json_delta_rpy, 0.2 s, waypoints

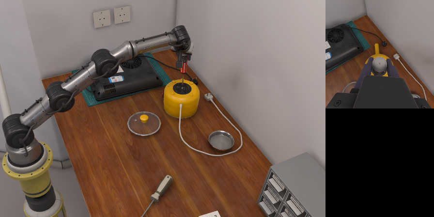R 704 139 1043, 38 47 -80, 77 -64 -2, 33. Camera 56 -957 1934, 33 65 -69, 90 -42 3

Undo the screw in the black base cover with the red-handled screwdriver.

{"arm": {"position": {"x": 0.9, "y": 1.8, "z": 2.0}, "rotation": {"roll": 0.5, "pitch": 0.2, "yaw": -14.0}, "grip": 0.00}}
